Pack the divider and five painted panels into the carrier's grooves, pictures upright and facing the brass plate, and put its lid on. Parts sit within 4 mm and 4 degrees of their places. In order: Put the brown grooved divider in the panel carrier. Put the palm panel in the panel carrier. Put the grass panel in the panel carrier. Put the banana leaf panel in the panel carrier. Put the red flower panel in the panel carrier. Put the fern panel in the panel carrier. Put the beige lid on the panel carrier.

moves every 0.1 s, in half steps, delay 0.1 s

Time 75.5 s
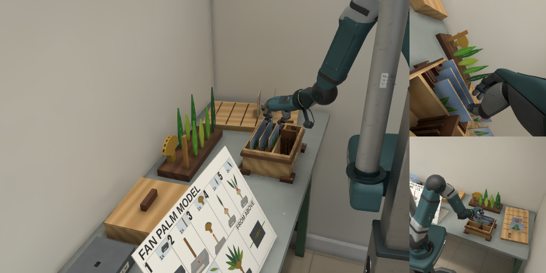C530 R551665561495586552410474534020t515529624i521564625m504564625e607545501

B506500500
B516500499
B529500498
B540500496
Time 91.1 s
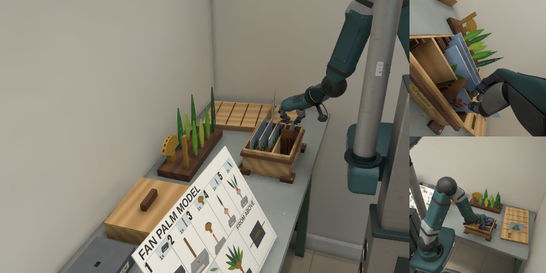C530 R568670571507590544408489537016t515531624i521562625m504562625e613544516

R500468500
R500482500
hold
hold
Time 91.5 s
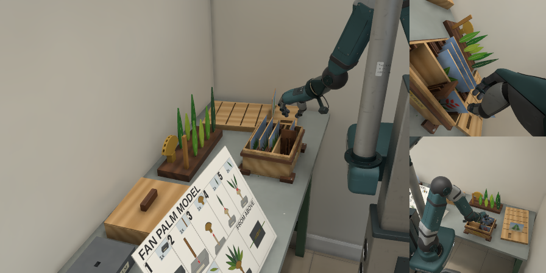C530 R568665570507590543408489537020t515529624i521564625m504564626e618540510

hold
B503500500
B511500498
B524500497
B536500495
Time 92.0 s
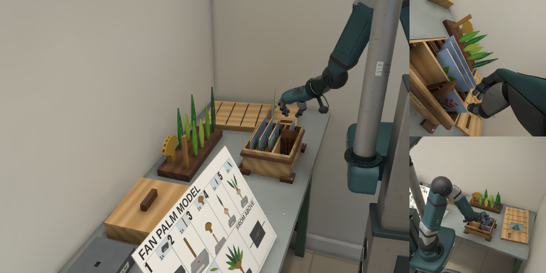C530 R569664573507590544408489537020t515529624i521564625m504565626e620540515

B547500493
B555500491
B561499491
B564499490
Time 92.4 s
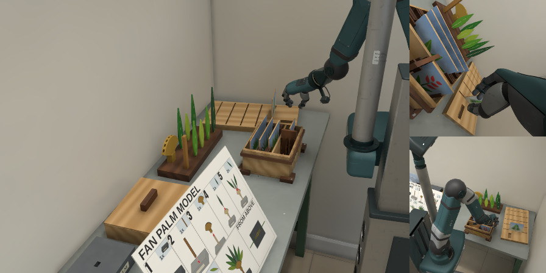C530 R577665595508590543409489539020t515529624i521564625m504565626e627540538

B564499492
B562500493
B557500493
R500498498 B550500493
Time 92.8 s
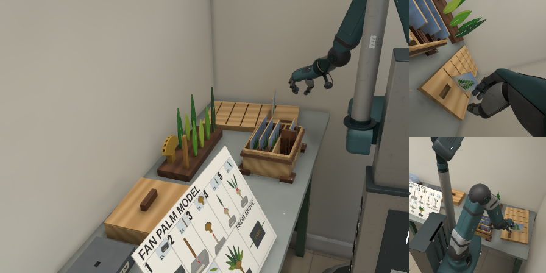C530 R587665623509590543410489541020t515529624i521564625m504565626e636540563

B540500493
B528500496
B516500498
hold
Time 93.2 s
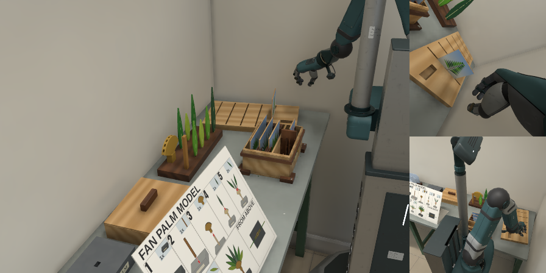C530 R594665639510590543410489543020t515529624i521564625m504565626e641540576

hold
hold
hold
hold
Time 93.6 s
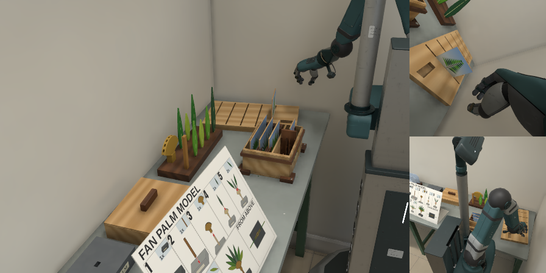C530 R594664639510590543410489543020t515529624i521564625m504565626e641540576

R484500496500496500500
R466500495500492500500
R446500493500490500500
R428502489500486502500
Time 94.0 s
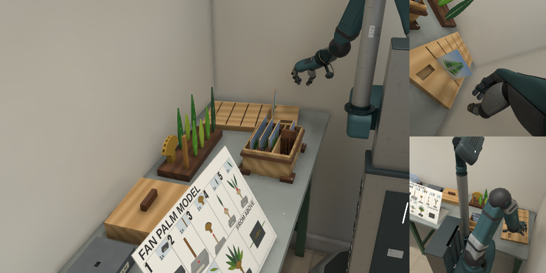C530 R589664639508590543409490539020t515529624i521564625m504565626e638541576

R416502485500484502500
R410500483500484502500
R414502483498484502500
R424504485498486500500
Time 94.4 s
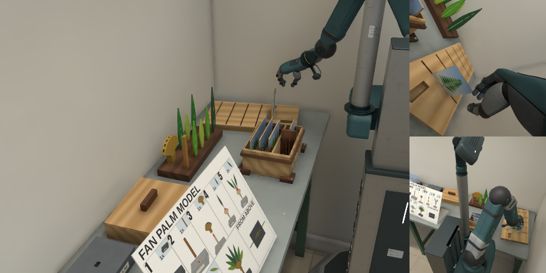C530 R571665637503590544405489529020t515529624i521564625m504565626e631544577

R448512489
R474518492500496502500
R490514494
hold
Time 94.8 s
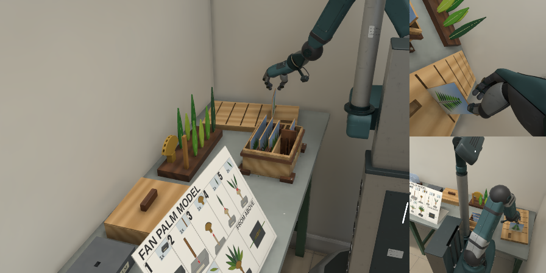C530 R562667635501590543404489524020t515529624i521564625m504565626e626546579

hold
hold
R500516500
R498532500
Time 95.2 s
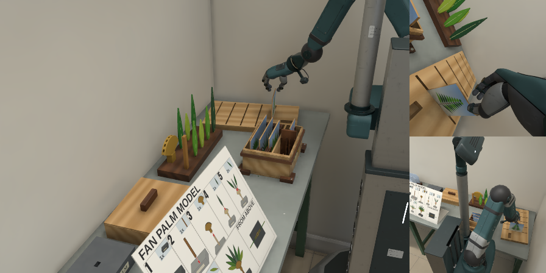C530 R562668635500590543404488524020t515529624i521564625m504565626e625548580

R498540500
R500536500
R502520500
R502506500
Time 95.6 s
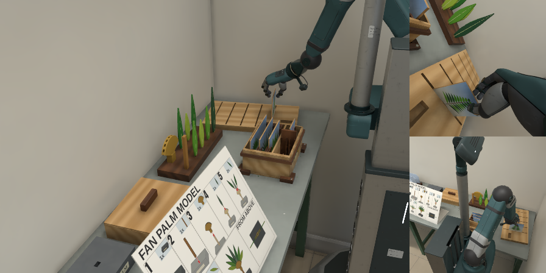C530 R562676635500590543403489524020t515529624i521564625m504565626e621552583

hold
Rt500506500i500496500m500494500
R500500500
Rt500506500i500496500m500494500
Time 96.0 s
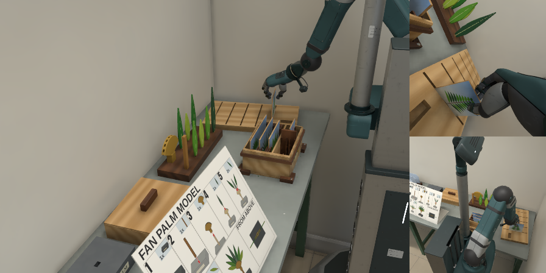C530 R562676635500590543404489524013t515533625i521562625m504561626e621552583

Rt500505500i500495500m500494500
Rt500505500m500494500
Rt500505500i500495500m500494500
Rt500505500i500495500m500495499
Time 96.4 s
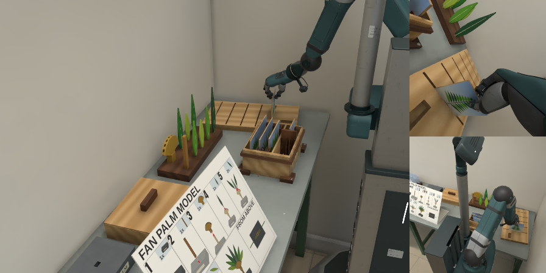C530 R562676635500590543404489524003t515538625i521557625m504555626e621552583

Rt500500499i500495500m500499499
Ri500495500
Rt501507498i500499499m500496498
Rt501509498i500499499
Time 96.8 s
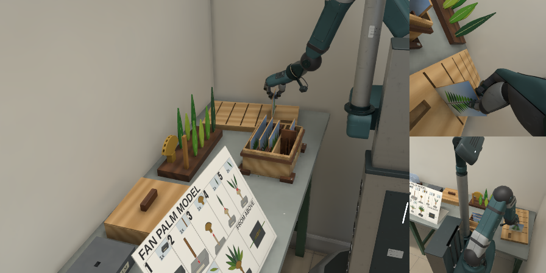C530 R562676635500590543404489524002t515537624i521553626m504554626e621552583

hold
hold
Ri499498499
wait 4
R500500502
hold
hold
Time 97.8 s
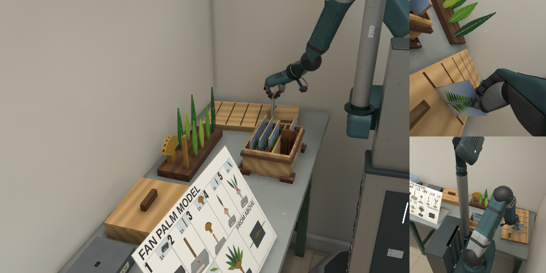C530 R562676635500590543404489524000t515539625i521554625m503554626e621552583

hold
R502484500
R500468500
R500454500
R500444500
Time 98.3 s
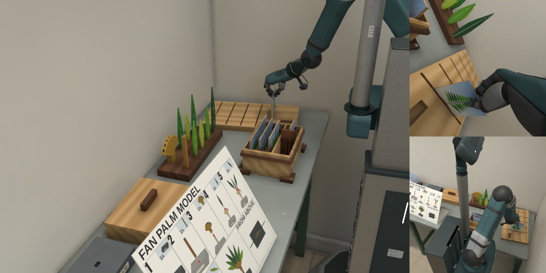C530 R562672635500590543403489524000t515539625i521554625m503554626e624548580

R500428500
R502414500t499506498i500496499m501497499
R502404500
R508406500
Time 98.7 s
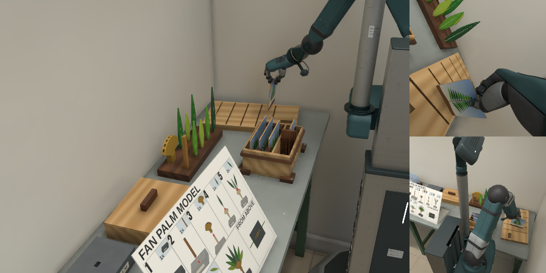C530 R562656635500590544404488524000t515539625i521555626m504553626e635540571

R534424495500504500500
R562448493500508500500
R578476493500510500500
R580500493500510498500
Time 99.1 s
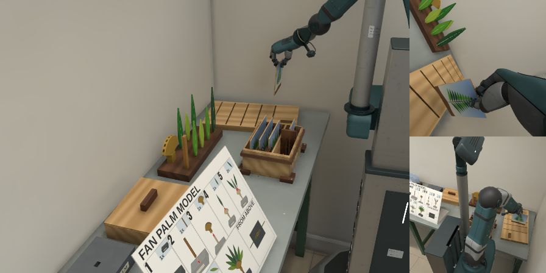C530 R571641634501590544405488527000t515539625i521555625m504553626e648535562

R564508495500510498500
R546506497
R524504500500504500500
R510500502
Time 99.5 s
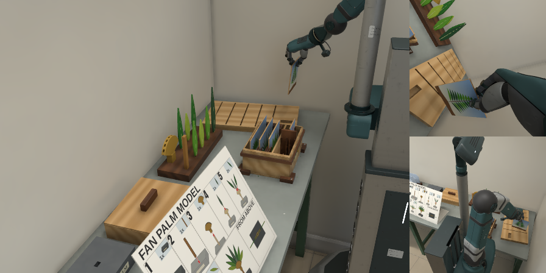C530 R583642632504590544406488533000t515539625i521555625m504553626e652534559

hold
R502500502500500498500
hold
R500500500
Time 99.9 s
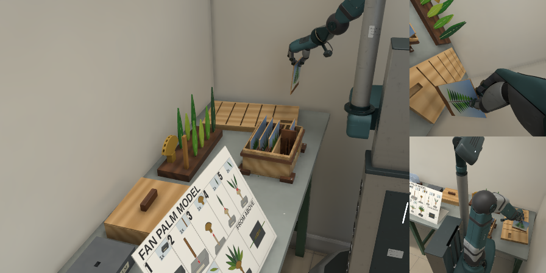C530 R583642632505590544406489533000t515539625i521555625m504553626e652534558

hold
B494500500
B484500502
B473500504
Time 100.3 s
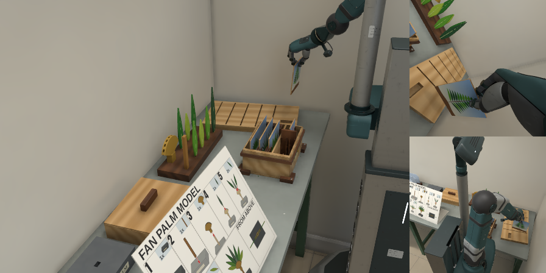C530 R583642631505590543406489533000t515539625i521555625m504553626e651534556

B463500506
B454500508
B446499509
B440499510
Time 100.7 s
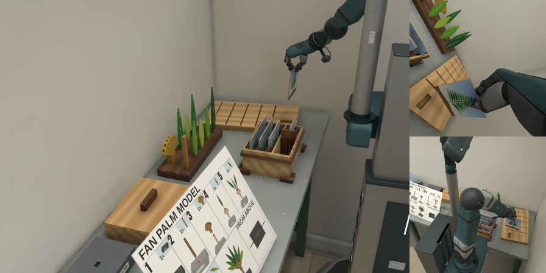C530 R576642613504590543406489531000t515539625i521555625m504553626e645534538

B435499508
B433499508
B434499509
B436500508
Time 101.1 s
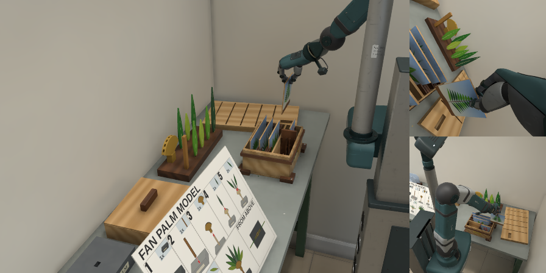C530 R566642588503590544405489529000t515539625i521555625m504553626e638534517

B440500507
B445500509
B453500508
B462500506
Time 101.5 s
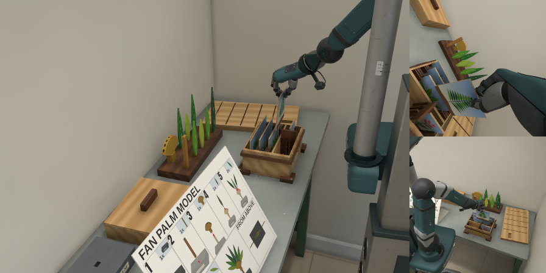C530 R555642558502590544404489526000t515539625i521555625m504553626e629534487

B473500504
B484500503
hold
hold
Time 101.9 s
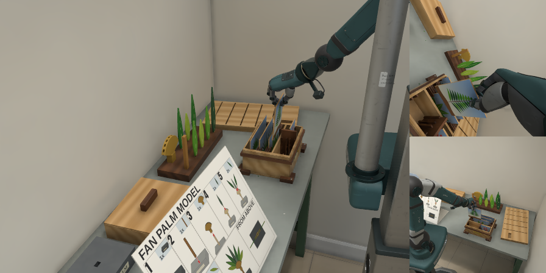C530 R552642547501590544404489525000t515539625i521555625m504553626e627534479

hold
hold
hold
hold
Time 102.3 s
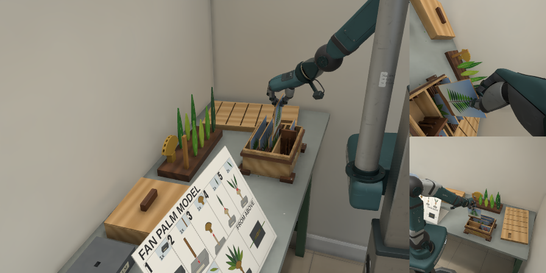C530 R552642547501590544404489525000t515539625i521555625m504553626e627534479

R508500496
R514500490498500498500
R522502484
R524506484498500496500
